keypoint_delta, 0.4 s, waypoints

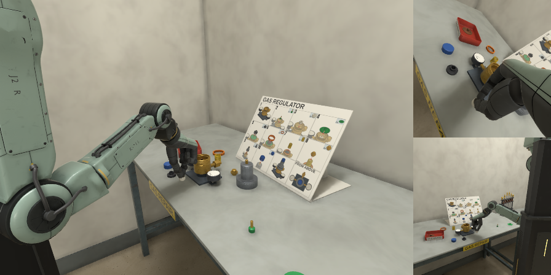R -107 367 753, 0 100 0, 46 0 89, 0, tips 20 47 147, 22 66 148, 8 54 76, -13 52 67. Base. Camera 1235, -2 31 95, 100 6 0

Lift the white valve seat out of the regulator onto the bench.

R498535498500500500500500500t501508497i501492497m500500500r500500500 B500500500
